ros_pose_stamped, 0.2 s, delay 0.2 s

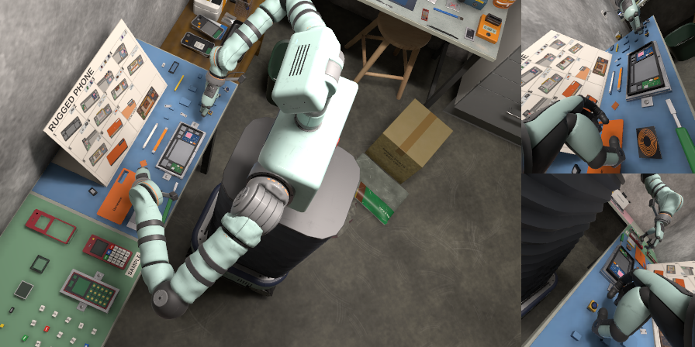R 322 -151 827, 1 0 -100, 7 100 0, 11, tips 15 23 90, 14 56 91, 5 37 62. L 374 195 863, -1 0 -100, -65 76 0, 14, tips 14 -21 91, 14 -58 92, 5 -36 62. Base. Camera 80 625 2297, -1 -40 -92, -91 -38 17
right_pose: {position: {x: 0.3221, y: -0.1513, z: 0.8267}, orientation: {x: 0.033, y: 0.999, z: 0.001, w: 0.004}}
right_gripper: {position: 0.0107}
right_thumb: {thumb_x: 0.0146, thumb_y: 0.0228, thumb_z: 0.0904}
right_index: {index_x: 0.0144, index_y: 0.0556, index_z: 0.0913}
right_middle: {middle_x: 0.0054, middle_y: 0.0365, middle_z: 0.0621}
left_pose: {position: {x: 0.3745, y: 0.1951, z: 0.8629}, orientation: {x: 0.344, y: -0.939, z: -0.001, w: 0.003}}
left_gripper: {position: 0.0138}
left_thumb: {thumb_x: 0.0144, thumb_y: -0.0206, thumb_z: 0.0907}
left_index: {index_x: 0.0144, index_y: -0.0578, index_z: 0.0919}
left_middle: {middle_x: 0.0053, middle_y: -0.0363, middle_z: 0.0622}
base: {forward: 0.0000, left: 0.0000, turn_left: 0.000}

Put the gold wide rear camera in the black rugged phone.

right_pose: {position: {x: 0.3218, y: -0.1544, z: 0.8256}, orientation: {x: 0.000, y: 1.000, z: 0.000, w: 0.002}}
right_gripper: {position: 0.0106}
right_thumb: {thumb_x: 0.0146, thumb_y: 0.0227, thumb_z: 0.0904}
right_index: {index_x: 0.0141, index_y: 0.0554, index_z: 0.0911}
right_middle: {middle_x: 0.0053, middle_y: 0.0367, middle_z: 0.0616}
left_pose: {position: {x: 0.3742, y: 0.1951, z: 0.8631}, orientation: {x: 0.344, y: -0.939, z: -0.001, w: 0.003}}
left_gripper: {position: 0.0137}
left_thumb: {thumb_x: 0.0145, thumb_y: -0.0208, thumb_z: 0.0907}
left_index: {index_x: 0.0144, index_y: -0.0579, index_z: 0.0919}
left_middle: {middle_x: 0.0053, middle_y: -0.0365, middle_z: 0.0617}
